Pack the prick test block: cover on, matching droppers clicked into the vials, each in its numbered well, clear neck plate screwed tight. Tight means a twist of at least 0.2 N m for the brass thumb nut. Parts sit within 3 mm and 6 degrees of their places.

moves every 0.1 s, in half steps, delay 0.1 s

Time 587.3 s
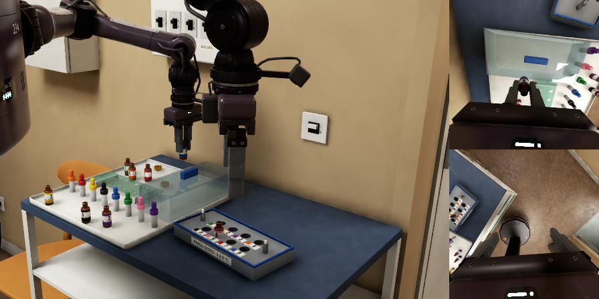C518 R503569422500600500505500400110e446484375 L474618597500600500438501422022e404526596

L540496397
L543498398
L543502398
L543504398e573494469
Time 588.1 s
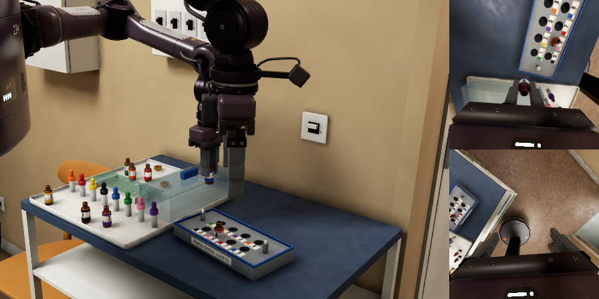C518 R503569422500600500505500400110e446484375 L494620553500600500438500421022e432526584

L541518401
L541518401e571510431
L541522401
L540524405
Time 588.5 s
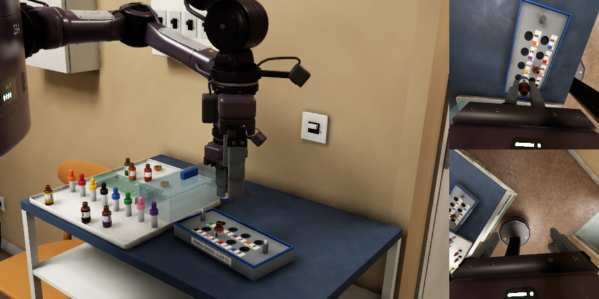C518 R503569422500600500505500400110e446484375 L504625531499600500438500421022e448529570

L536528412
L532528423500498498500
L522526444
L513522464
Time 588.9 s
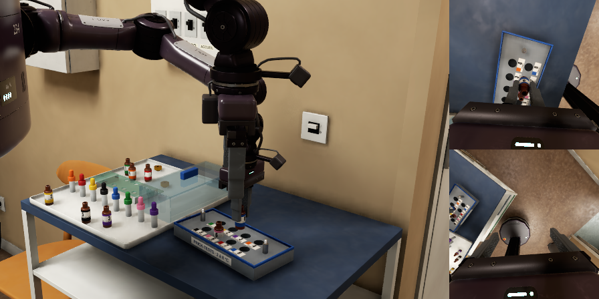C518 R503570422500600500505500400110e446484375 L512632514499600500439500421022e457534555

L506518480
L502514491
L499508496
L498504498
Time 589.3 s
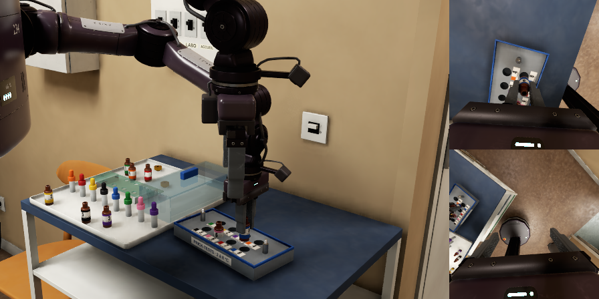C518 R503569422500600500505500400110e445484375 L513635511500600500439500421022e458536551

L498502500
hold
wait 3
L497498503
L495498505
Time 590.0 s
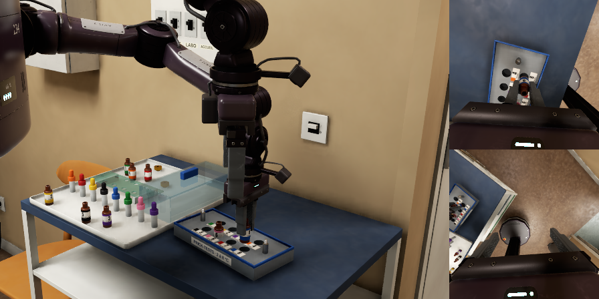C518 R503570422500600500505500400110e445484375 L513636511500600500439500421022e458537551

hold
hold
hold
L498512498
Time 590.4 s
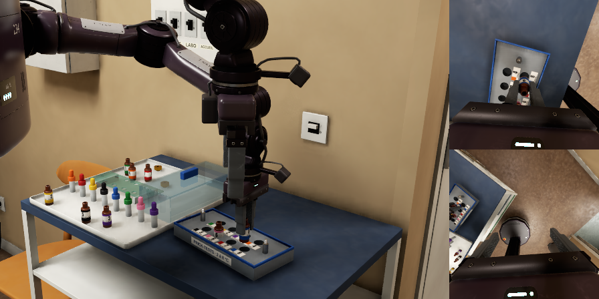C518 R503570422500600500505500400110e446484375 L513636512500600500439500421022e458536552

L499524496
L498528498
L498526500
L498524500e504510483
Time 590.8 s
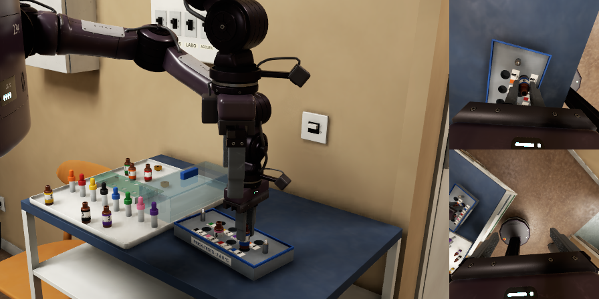C518 R503570422500600500505500400110e446484375 L513642511500600500439500421022e458540550

L496522501
L498514500
L497510503
L498504500
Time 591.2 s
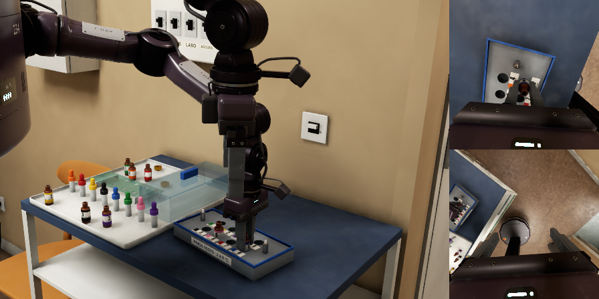C518 R503570422500600500505500400110e445484375 L513645511500600500439500421022e458541548

hold
L496500501
hold
L496500501500500500511
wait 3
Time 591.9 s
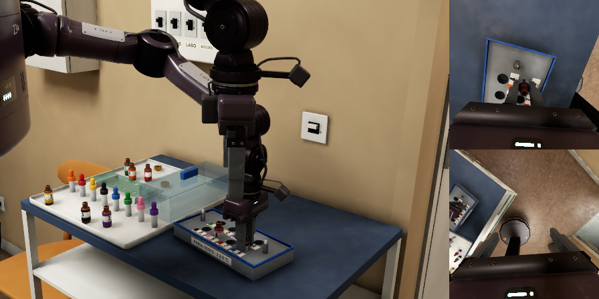C518 R503570422500600500505500400110e446484375 L513646511500600500439500421022e458541548

hold
hold
hold
hold
L498480500
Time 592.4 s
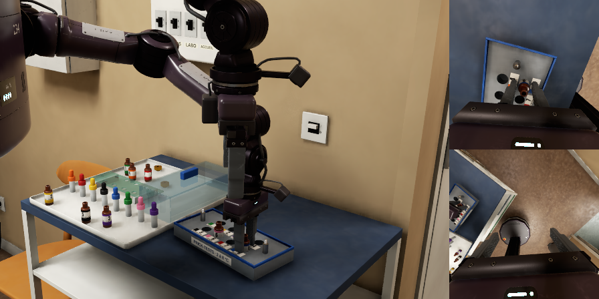C518 R503570422500600500505500400110e446484375 L513646511500600500439500421033e458541548

L496460501
L493450508
L487450515
L476454538
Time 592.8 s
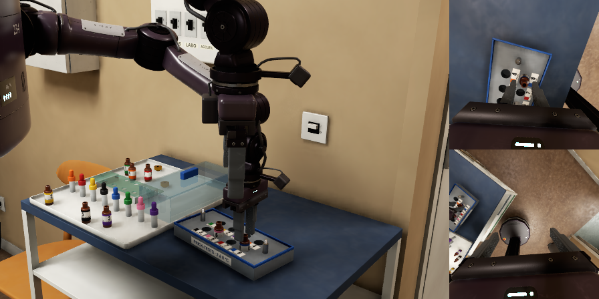C518 R503570422500600500505500400110e445484375 L512636513500600500439500421033e457536553

L461462562
L450470581e461476572
L446476588e449476575
L444480588e448484569
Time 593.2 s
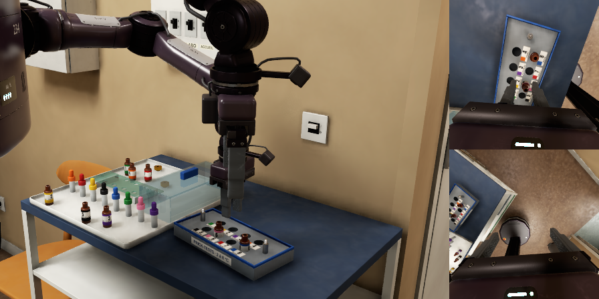C518 R503570422500600500505500400110e446484375 L501629532500600500439500421033e447531570

L444482588500502502500e439488565
L446486588e439488557
L446488588
L443490586500500500500
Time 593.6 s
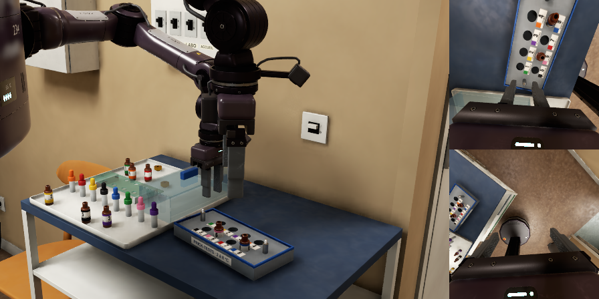C518 R503569422500600500505500400110e446484375 L491626549500600500438500421033e432528584

L444492588
L444490588
L444492588
L444494588500502500500
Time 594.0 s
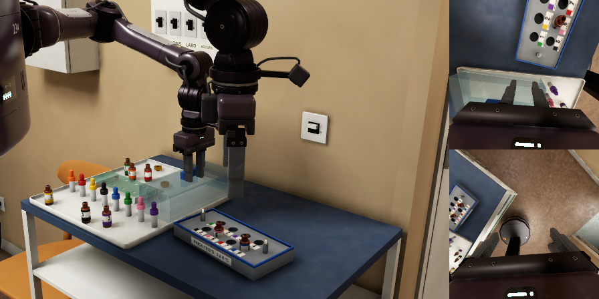C518 R503569422500600500505500400110e446484375 L479625569500600500438500421033e414528593

L445496586
L445498586
L445498586
L443500586
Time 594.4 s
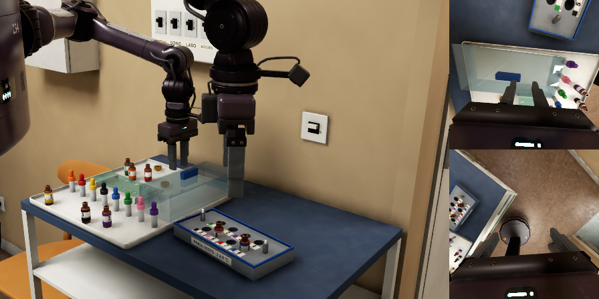C518 R503569422500600500505500400110e446484375 L467625588500600499438500422033e398528597

L443502586
L446504588
L446506588
L445510586502502500500
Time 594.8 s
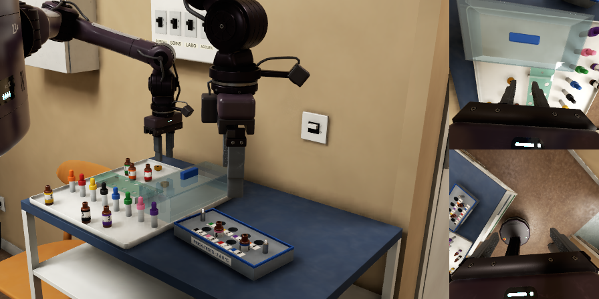C518 R503569422500600500505500400110e446484375 L453626611500600499437500422033e386529598

L447514584
L451516576
L459520563
L471520543
